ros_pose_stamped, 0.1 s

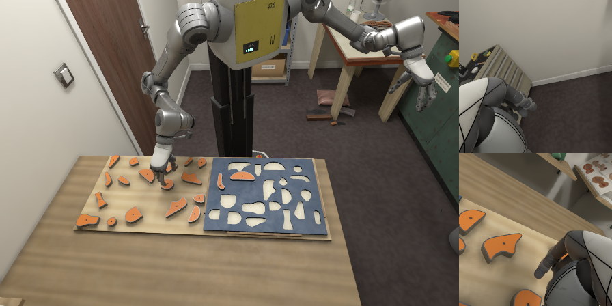R 265 -528 961, 0 1 -100, 59 -81 -1, 38, tips 12 13 134, 16 88 135, 7 47 80, -11 43 71. L 582 340 1162, 0 0 -100, -100 0 0, 104, tips 9 10 133, 25 -112 135, 6 -113 135, -11 -113 131. Base. Camera 892 -569 1737, -58 30 -75, 51 86 -6
right_pose: {position: {x: 0.2650, y: -0.5277, z: 0.9612}, orientation: {x: -0.951, y: -0.311, z: -0.001, w: 0.003}}
right_gripper: {position: 0.0383}
right_thumb: {thumb_x: 0.0125, thumb_y: 0.0131, thumb_z: 0.1337}
right_index: {index_x: 0.0159, index_y: 0.0881, index_z: 0.1353}
right_middle: {middle_x: 0.0066, middle_y: 0.0470, middle_z: 0.0801}
right_ring: {ring_x: -0.0108, ring_y: 0.0435, ring_z: 0.0710}
left_pose: {position: {x: 0.5819, y: 0.3398, z: 1.1623}, orientation: {x: 0.707, y: -0.707, z: 0.000, w: 0.001}}
left_gripper: {position: 0.1037}
left_thumb: {thumb_x: 0.0088, thumb_y: 0.0099, thumb_z: 0.1331}
left_index: {index_x: 0.0249, index_y: -0.1125, index_z: 0.1348}
left_middle: {middle_x: 0.0065, middle_y: -0.1125, middle_z: 0.1353}
left_ring: {ring_x: -0.0114, ring_y: -0.1133, ring_z: 0.1313}
base: {forward: 0.0000, left: 0.0000, turn_left: 0.000}

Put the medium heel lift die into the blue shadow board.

right_pose: {position: {x: 0.2566, y: -0.5439, z: 0.9546}, orientation: {x: -0.954, y: -0.300, z: 0.000, w: 0.001}}
right_gripper: {position: 0.0382}
right_thumb: {thumb_x: 0.0124, thumb_y: 0.0132, thumb_z: 0.1338}
right_index: {index_x: 0.0159, index_y: 0.0876, index_z: 0.1353}
right_middle: {middle_x: 0.0067, middle_y: 0.0474, middle_z: 0.0803}
right_ring: {ring_x: -0.0108, ring_y: 0.0437, ring_z: 0.0710}
left_pose: {position: {x: 0.5820, y: 0.3400, z: 1.1622}, orientation: {x: 0.707, y: -0.707, z: 0.000, w: 0.001}}
